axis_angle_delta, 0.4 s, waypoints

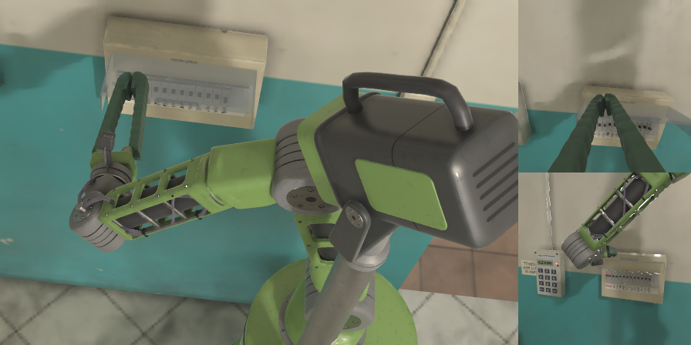R 585 71 1468, 69 -70 -18, -67 -71 22, 0. Camera -170 598 2724, 32 -40 -86, -65 -75 11

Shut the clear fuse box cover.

position: -1.4 1.4 -10.4; rotation: -0.19 -0.31 0.93 0.2
